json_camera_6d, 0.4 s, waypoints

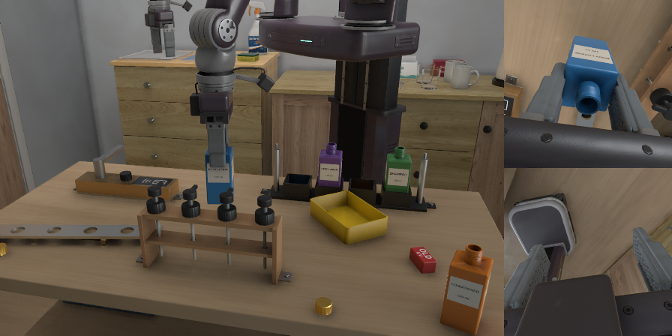R -280 -370 1433, 2 93 38, -53 -31 79, 94. L -60 -24 836, 2 93 37, -4 37 -93, 47. Base. Camera 453, -2 -93 -38
{"right": {"position": [-0.280, -0.370, 1.433], "rotation": [-0.845, 0.216, -0.488, -0.534, -0.310, 0.787], "gripper": 0.094}, "left": {"position": [-0.060, -0.024, 0.836], "rotation": [0.999, 0.001, -0.045, -0.042, 0.367, -0.929], "gripper": 0.047}, "base": [0.000, 0.000, 0.000]}

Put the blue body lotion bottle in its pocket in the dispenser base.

{"right": {"position": [-0.280, -0.370, 1.433], "rotation": [-0.845, 0.215, -0.489, -0.534, -0.310, 0.787], "gripper": 0.094}, "left": {"position": [-0.017, -0.123, 0.845], "rotation": [0.994, 0.017, -0.107, -0.106, 0.378, -0.920], "gripper": 0.043}, "base": [0.000, 0.000, 0.000]}
